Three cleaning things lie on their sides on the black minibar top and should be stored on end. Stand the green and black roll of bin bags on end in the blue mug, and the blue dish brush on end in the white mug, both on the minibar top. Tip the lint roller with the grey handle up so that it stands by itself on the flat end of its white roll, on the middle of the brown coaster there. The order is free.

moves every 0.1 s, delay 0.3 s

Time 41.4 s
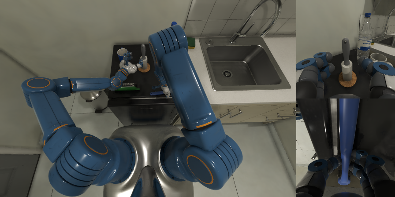C565 R533691353526597502494500600014t500482616i515519617m485517617e514567324 L480650389548509587588500452052t500538616i515463617m485463618e397606307

R500493500t500512493m500489494
R500486500
R500477501501501502500
R500468502502503505500
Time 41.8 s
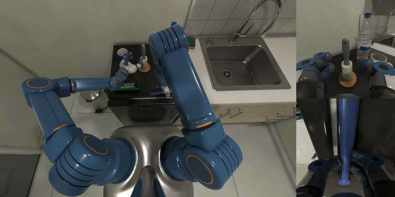C565 R533690353526597502494500600013t500482615i515519617m485517617e514566323 L480650389548509587588500452052t500538616i515463617m485463618e397606307

R501462504503504509500
R502459506504505512500
R502459508505506515500
R502460509505507516500
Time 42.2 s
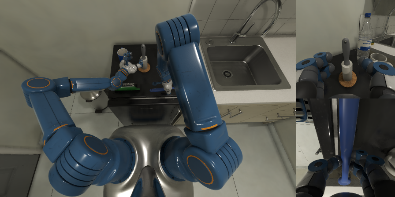C565 R534677354518598504497496600013t500482615i515519617m485517617e522553320 L480650389548509587588500452052t500538616i515463617m485463618e397606307

R502460510505507516500
R502460509506507516500
R502460509506507517500
R502461509506507517500
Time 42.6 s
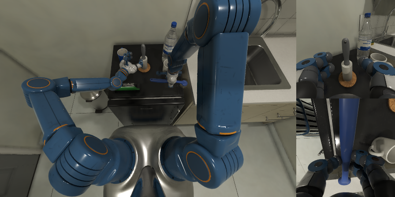C565 R534657359494599512511488599013t500482615i515519617m485517617e544539313 L480650389548509587588500452052t500538616i515463617m485463618e397606307

R503463510506507517500
R502467511505507517500
R502474514505506517500
R502483517506506517500
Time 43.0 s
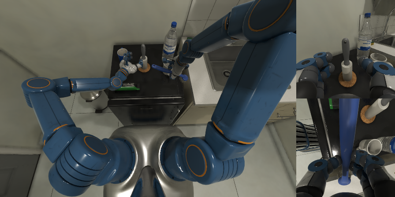C565 R535643362474594522523484596013t500482615i515519617m485517617e564532303 L480650389548509587588500452052t500538616i515463617m485463618e397606307

R503492520506507517500
R504499522506507517500
R504502523506507517500
R503503524506507517500
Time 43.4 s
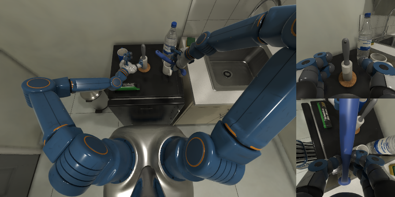C565 R536635370455583533537483592013t500482615i515519617m485517617e580537298 L480650389548509587588500452052t500538616i515463617m485463618e397606307

R503503524506507517500
R503503523506507517500
R503504523506507517500
R503504523507508517500
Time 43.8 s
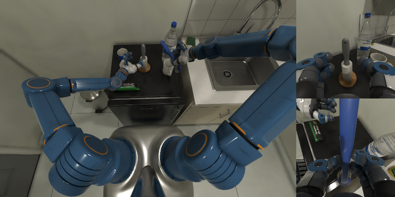C565 R538636380440566545550486586013t500482615i515519617m485517617e596552299 L480650389548509587588500452052t500538616i515463617m485463618e397606307

R503504523507508517500
R503503523506507517500
R503503521505506515500
R502503517505505512500
